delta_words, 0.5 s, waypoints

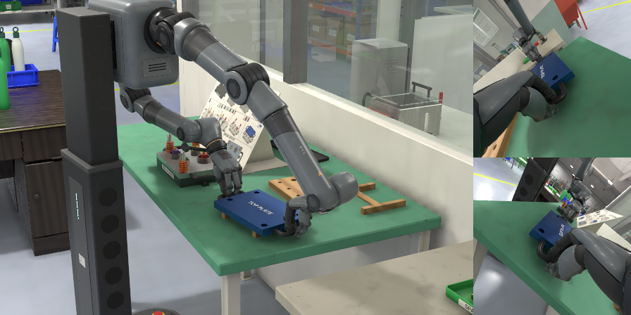R 151 799 1683, -13 98 17, -56 -21 80, 4, tips 16 37 123, 24 57 124, 6 58 124, -13 42 57. L -30 801 1949, 11 98 -17, -55 21 81, 4, tips 17 -40 123, 25 -60 124, 6 -60 124, -13 -42 57. Base. Camera 828, 0 33 94, 100 1 0

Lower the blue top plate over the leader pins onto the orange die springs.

R up 125 tipaway 0 close 4t504528487i499486494m500487493r500499500 L left 1 up 124 tipaway 0 close 4t504472486i499514494m500513494r500500500 B500500500
